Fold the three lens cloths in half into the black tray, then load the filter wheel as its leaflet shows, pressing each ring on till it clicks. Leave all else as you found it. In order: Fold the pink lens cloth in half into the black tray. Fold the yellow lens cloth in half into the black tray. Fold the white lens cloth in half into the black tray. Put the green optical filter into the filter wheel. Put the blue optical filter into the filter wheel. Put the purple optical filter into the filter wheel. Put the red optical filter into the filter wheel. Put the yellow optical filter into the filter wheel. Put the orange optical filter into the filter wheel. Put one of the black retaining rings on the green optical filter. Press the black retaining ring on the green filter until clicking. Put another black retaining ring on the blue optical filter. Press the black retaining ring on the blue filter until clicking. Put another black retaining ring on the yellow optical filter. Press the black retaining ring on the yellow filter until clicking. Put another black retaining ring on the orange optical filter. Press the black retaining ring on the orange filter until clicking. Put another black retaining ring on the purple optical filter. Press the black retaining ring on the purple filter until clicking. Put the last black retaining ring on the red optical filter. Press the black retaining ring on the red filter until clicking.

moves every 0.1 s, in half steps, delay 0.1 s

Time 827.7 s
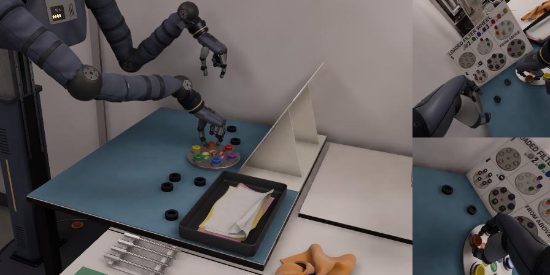C524 R510664593500600500599500513022t516520625i516571626m507545564r490542557l478541552e425598539 L510620639500600500408500538027t515482625i515424626m506457574r490460566l478461559e433620678

Ri499505500m499500506r500499503
Rm499500505r500501504l500500502
Ri500499500m500499505l501500502
Rr500501503
Rm500499502r500500502l501500502
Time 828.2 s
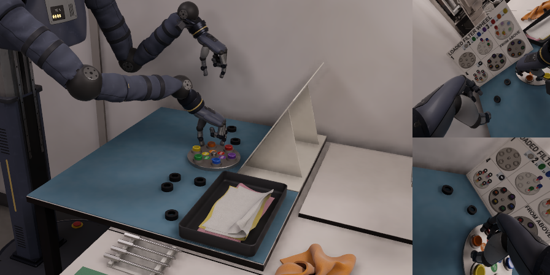C524 R510664593500600500599500513032t515515625i515579626m506544574r490542564l479539557e425598539 L510620639500600500408500538027t515482625i515424626m506457574r490460566l478461559e433620678

Rl500500502
R500496500r500499501
R500488500r500499501l500500501e507490492
R500482500e509486487
R500478500
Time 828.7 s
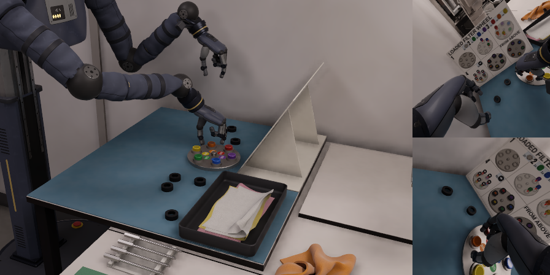C524 R510662593500600500599500513031t515515625i515579626m506543574r490541565l479539559e426597538 L510620639500600500408500538027t515482625i515424626m506457574r490460566l478461559e433620678

R498480499r500500501
R498482499
R498486496
R498488493500502500500
R493490486
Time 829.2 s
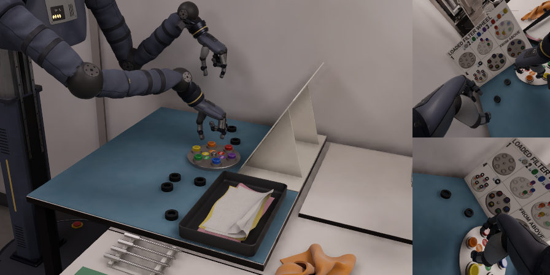C524 R509657592500600500599500512031t515515625i515579626m506543574r490540566l479539559e426596535 L510620639500600500408500538027t515482625i515424626m506457574r490460566l478461559e433620678

R487490478500504500500
R482490466
R476490458500504500500
R470492447
R466494438500504500500
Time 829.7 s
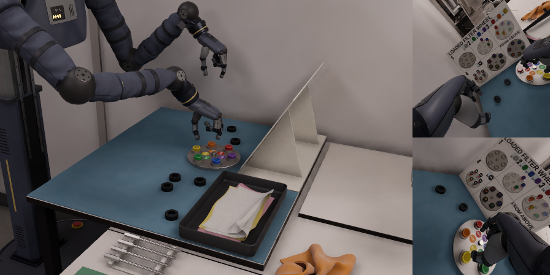C524 R504655583501600500600500510031t515515625i515579626m506543574r490540566l479539559e421597525 L510620639500600500408500538027t515482625i515424626m506457574r490460566l478461559e433620678

R466496436499504502500e468498440
R465496437500504503500e466494441
R466498438502504501500e465496446
R466502441500506500500e461498450
R468502443500506500500
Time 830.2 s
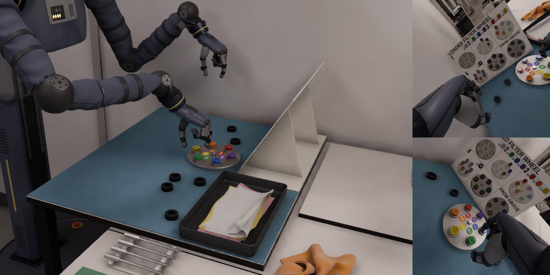C524 R495654566500600500600500505031t515515625i515579626m506543574r490540566l479539559e412597510 L510620639500600500408500538027t515482625i515424626m506457574r490460566l478461559e433620678

R467504444500504500500
R468506445500504500500
R471506448499506502500
R476508455
R478510462500504500500
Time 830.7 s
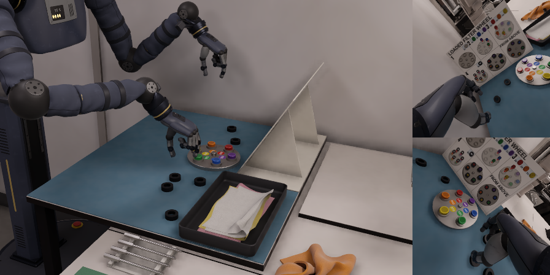C524 R487656552500600500600500501031t515515625i515579626m506543574r490540566l479539559e402596500 L510620639500600500408500538027t515482625i515424626m506457574r490460566l478461559e433620678

R481510470500504500500
R484510476500504500500
R489510482
R492510485500502500500
R494512489500502500500
